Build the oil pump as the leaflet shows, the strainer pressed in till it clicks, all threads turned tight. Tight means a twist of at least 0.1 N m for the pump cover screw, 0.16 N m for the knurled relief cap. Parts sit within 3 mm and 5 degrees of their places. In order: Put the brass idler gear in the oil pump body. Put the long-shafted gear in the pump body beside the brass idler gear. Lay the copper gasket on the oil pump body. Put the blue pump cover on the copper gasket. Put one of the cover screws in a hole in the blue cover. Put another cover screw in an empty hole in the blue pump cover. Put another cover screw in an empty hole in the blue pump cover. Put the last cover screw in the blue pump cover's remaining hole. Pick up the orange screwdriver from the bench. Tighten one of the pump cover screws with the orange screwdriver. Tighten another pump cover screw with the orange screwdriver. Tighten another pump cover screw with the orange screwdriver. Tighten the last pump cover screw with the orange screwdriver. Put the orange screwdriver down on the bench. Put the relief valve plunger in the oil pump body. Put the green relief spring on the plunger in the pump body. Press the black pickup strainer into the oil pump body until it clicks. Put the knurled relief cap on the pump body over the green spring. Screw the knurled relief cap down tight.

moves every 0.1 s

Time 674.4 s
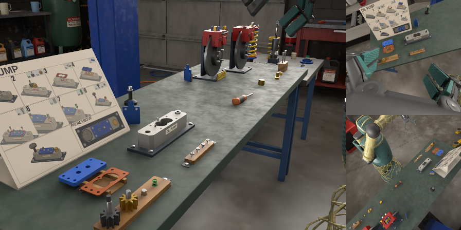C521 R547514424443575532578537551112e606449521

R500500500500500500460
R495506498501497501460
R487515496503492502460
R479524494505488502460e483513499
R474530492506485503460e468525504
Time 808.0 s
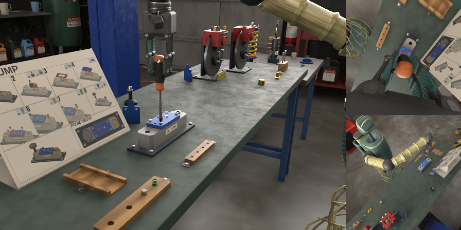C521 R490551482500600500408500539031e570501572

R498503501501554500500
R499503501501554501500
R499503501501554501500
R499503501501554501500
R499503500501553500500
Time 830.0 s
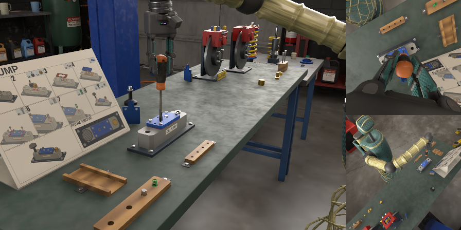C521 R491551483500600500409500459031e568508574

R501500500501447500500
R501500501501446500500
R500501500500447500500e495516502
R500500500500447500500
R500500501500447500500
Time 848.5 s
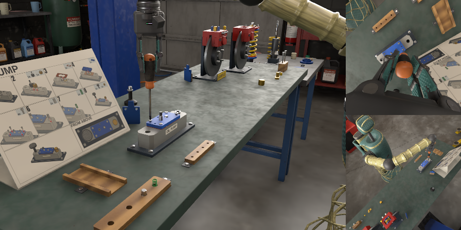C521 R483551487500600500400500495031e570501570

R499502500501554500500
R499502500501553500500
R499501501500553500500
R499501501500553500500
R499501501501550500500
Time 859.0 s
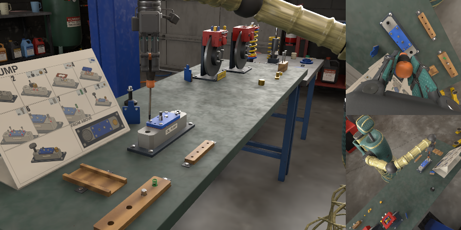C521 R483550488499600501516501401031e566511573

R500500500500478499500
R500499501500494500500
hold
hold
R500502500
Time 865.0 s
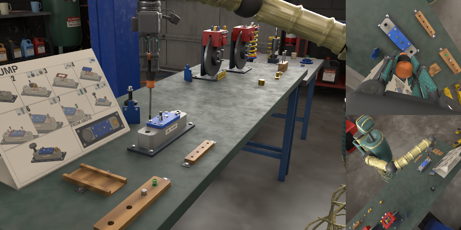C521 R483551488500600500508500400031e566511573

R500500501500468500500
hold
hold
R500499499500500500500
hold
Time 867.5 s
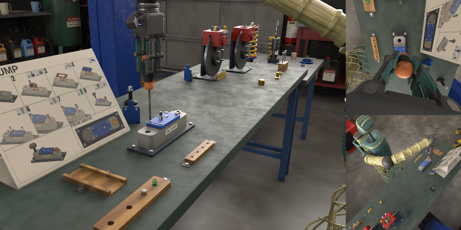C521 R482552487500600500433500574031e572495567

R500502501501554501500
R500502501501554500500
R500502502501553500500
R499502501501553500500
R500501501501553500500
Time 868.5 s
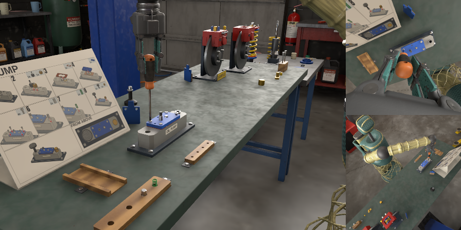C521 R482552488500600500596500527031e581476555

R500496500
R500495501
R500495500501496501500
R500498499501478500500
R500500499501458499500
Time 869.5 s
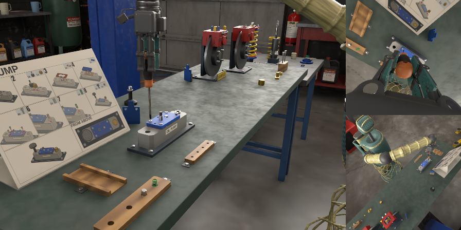C521 R482551488500600501522499598031e576486563

R500501499500447500500
R501500499500447500500
R501500498500447500500
R501500499501447500500
R501500499501447500500
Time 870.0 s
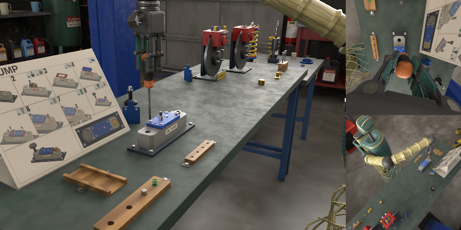C521 R482551487499600501424499565031e572495568

R502500499501447499500
R501500499500447499500
R501500500500447499500
R501500500500447500500
R502500500501447500500
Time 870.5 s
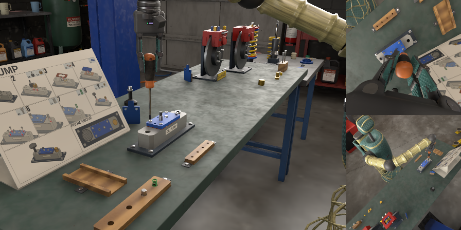C521 R483551487499600500404499472031e569503571

R501500500501447500500
R501500500500447499500
R501500500500447499500
R501500500500447500500
R501500500501447500500
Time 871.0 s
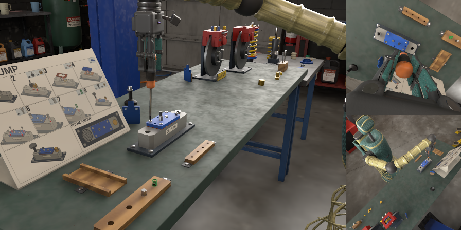C521 R483551487499600500470500405031e567510573

R500500501501447500500
R500500501500451499500
R500500501500469500500
R500500500500488500500
hold
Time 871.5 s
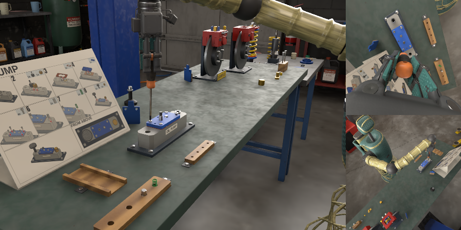C521 R483551488500600501527501404031e566514573

hold
R500499499
R499499499
R499502499
R500505500
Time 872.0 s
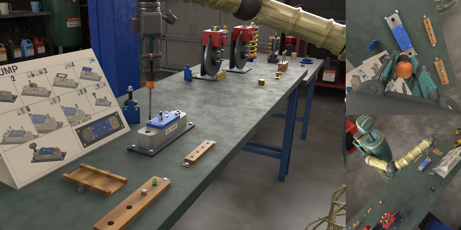C521 R483551488500600501527501404031e565514573

R501504500
R500503500500504501500
R500503499500522500500
R499503499500542500500
R499503499500551500500
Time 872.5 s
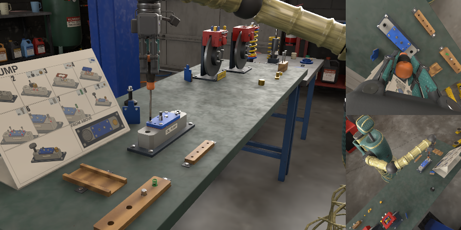C521 R483552487500600500487500401031e566512573

R500503499500553501500
R500503499500554501500
R499503499500554500500
R498503499500554500500
R498503499500554500500
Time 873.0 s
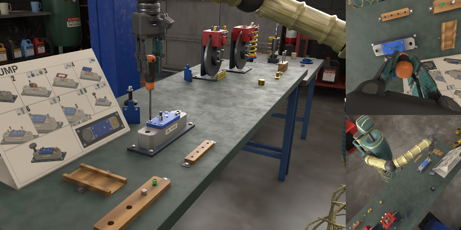C521 R483552487500600500410500457031e568506571

R499503500501554501500
R499502500501554501500
R498502500501554501500
R498502500500554500500
R498502501500554501500
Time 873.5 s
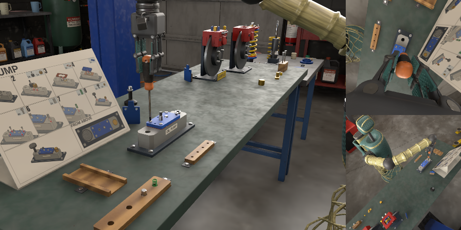C521 R482552487500600500414500552031e570499569

R499502501500554501500
R499502501501554501500
R499502501501553500500
R499502501501554500500
R499502502501554500500
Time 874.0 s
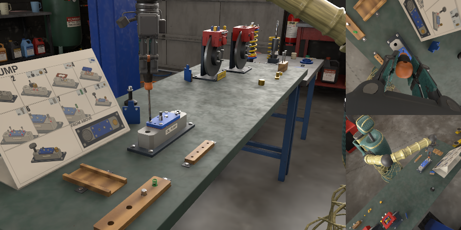C521 R482552487500600500497500600031e573491565

R500502501501553500500e508480488
R500501501501553500500
R500501501501553500500
R500501501501553501500
R500501501500553501500
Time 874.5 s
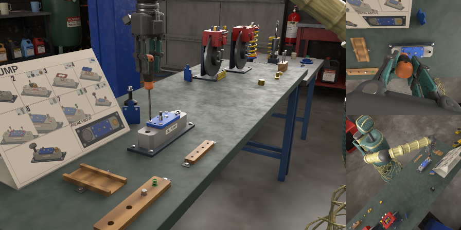C521 R482552488500600500575500566031e578481559

R500500500500550501500
R500498500501531501500
R500496500501511501500
R499494500
R500495500500496501500
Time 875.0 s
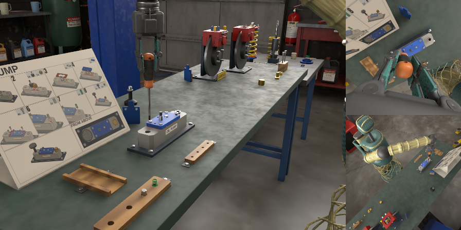C521 R482551488499600501597500524031e580476555

R500498499500478500500
R500500499500458499500
R499500500500449499500
R499500500500447500500e492516512
R500500499501447500500
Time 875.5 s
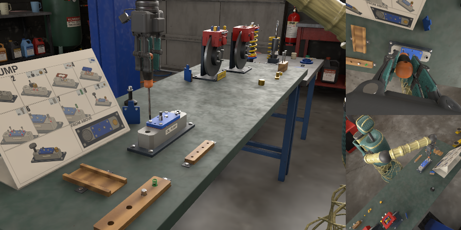C521 R482551488499600501550500587031e577483561

R500500498501447500500
R500501499500447500500
R500500499500447500500
R501500499500447499500
R502500498501447499500
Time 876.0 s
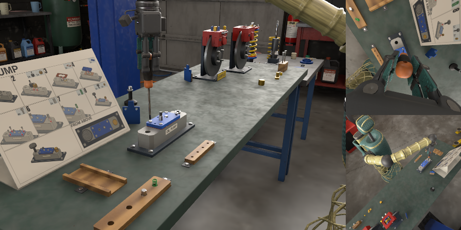C521 R482551487499600501464499593031e573492566

R501501499501447500500
R501500499500447500500
R501500499500447499500
R501500500500447499500
R502500500500447500500
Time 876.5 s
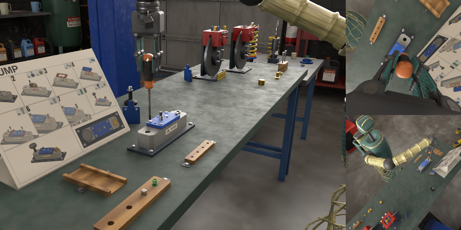C521 R482551487500600500401500512031e570501569

R502500500500447500500
R501500500501447500500
R501501499501447500500
R501500500501447500500
R501500501500447499500
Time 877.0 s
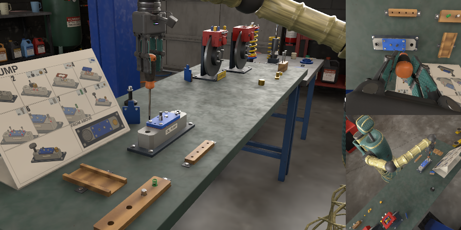C521 R483551487499600501436500423031e567507572

R500500501500447499500
R500500500500447500500
R501500500501447500500
R501499500501450500500
R500499500500469500500
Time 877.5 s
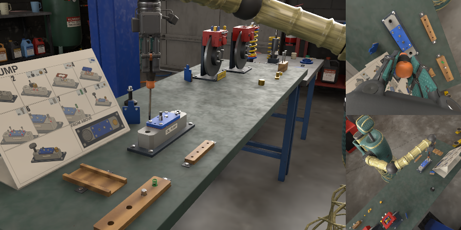C521 R483551488499600501523501403031e566513573

R500500500500489500500
hold
hold
hold
R501499500
R501502500
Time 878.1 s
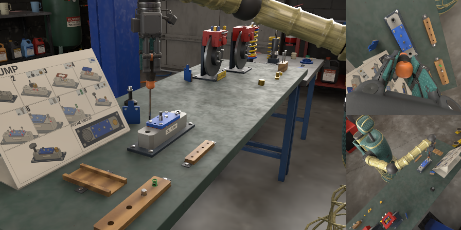C521 R483551488499600501527501404031e565514573

R501504500
R500504500
R500503500500503500500e501497500
R500503500500521500500e506481498
R500502500500541500500
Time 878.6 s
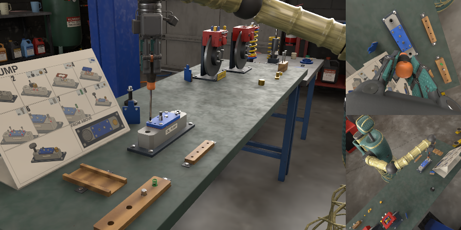C521 R483552488499600500515500401031e566511573

R500502499500551500500
R499502499501552500500
R499502500501544500500
R499502500501536500500
R500502500501531500500
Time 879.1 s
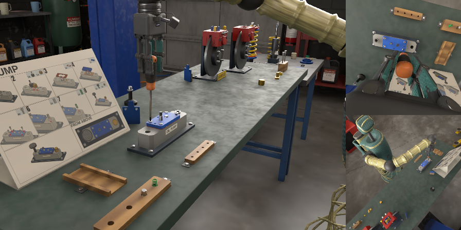C521 R483552487500600500436500423031e569504572

R500502500501530500500
R500502500501529500500
R499502500501529500500
R499502500501530500500e503489493
R499502500501530500500
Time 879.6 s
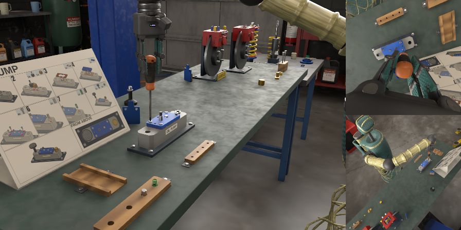C521 R483552487499600499408499462031e570500570

R500502500501529500500
R499502501501529500500
R499502500501529500500
R499502500501530500500
R500501500501530500500
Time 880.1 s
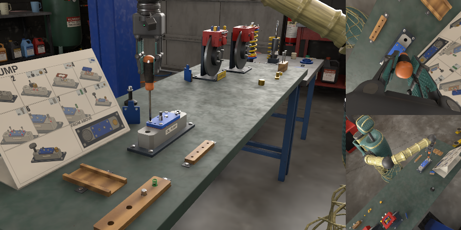C521 R483552487499600500401499515031e572495568

R499501501501529500500
R499501501501529500500
R499501500501530500500
R500501500501529500500
R500501500501529500500
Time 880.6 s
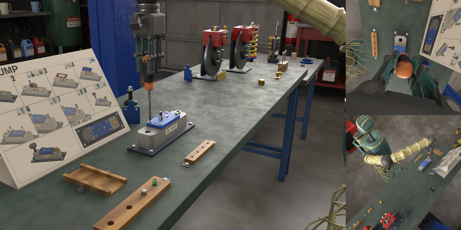C521 R482552487500600500427500569031e574491566

R500501501501529500500
R500500500500499500500
hold
hold
hold
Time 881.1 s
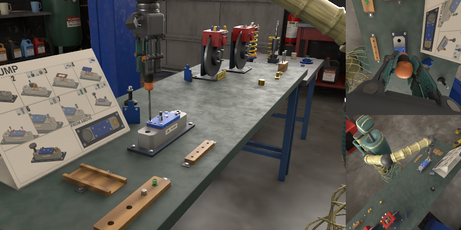C521 R482552487500600500435500576031e574490565

hold
hold
R500501500500501500500
R500501500500507500500
R500501500500514500500
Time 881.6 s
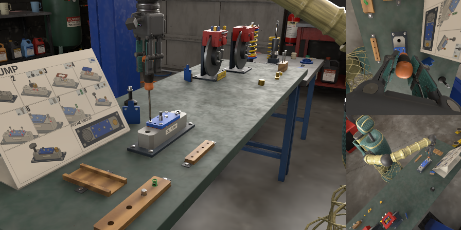C521 R482552487500600500438500578031e574490565

R500501500500518500500
R500501500500518500500
R500501500500512500500
hold
hold
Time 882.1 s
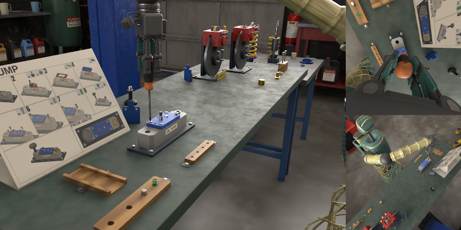C521 R482552487499600500457500590031e575488564

R500501499500498500500
R500500500500496500500
R501493500500496500500
R503484502
R509474506500497500500
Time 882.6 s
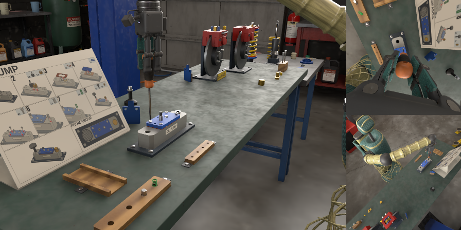C521 R483549487499600500453500588031e576487565

R515471510501494500500
R517475513501488500500
R516482512500484500500
R513491509500483499500
R511496508500483499500
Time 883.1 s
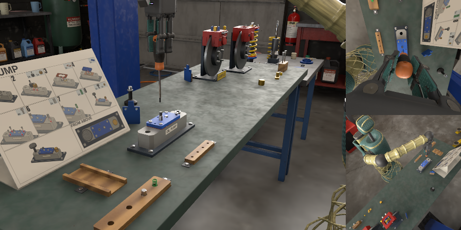C521 R491538493499600500435499576031e582483573

R510499507500482499500
R510501507500482500500
R512505508500483500500
R514509510500484500500
R515515511500486500500
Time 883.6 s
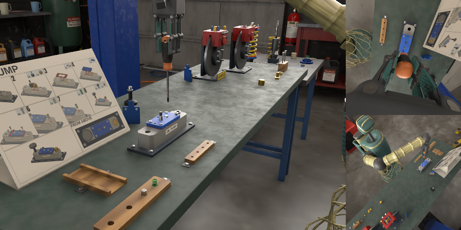C521 R496540497499600500416499554031e584485581

R515520511500490499500
R512520508500494499500
R508517505500495500500
R505509502501480500500
R503503501501462500500
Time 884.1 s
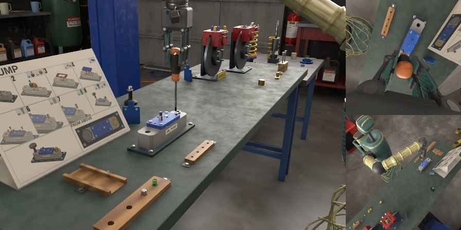C521 R502549502499600500405499531031e585490589

R501500500500453500500
R501500500500452500500
R501500500500452500500
R501500499500451500500
R500500500501451499500
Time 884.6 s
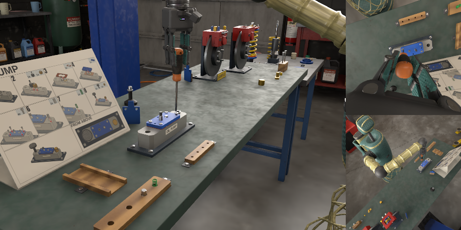C521 R503549502499600500416499445031e582499593

R500500500501452500500
R501500500500452500500
R501500501500451500500
R500500501500451500500
R500499500500455500500
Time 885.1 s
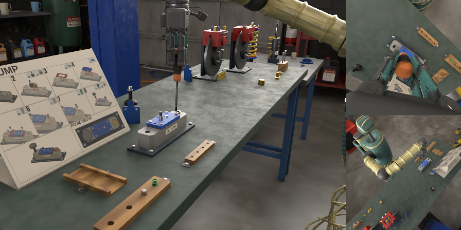C521 R503549502499600500491500400031e579507595

R500500500501472500500
R500500500501489500500
R501500499500498500500
hold
hold
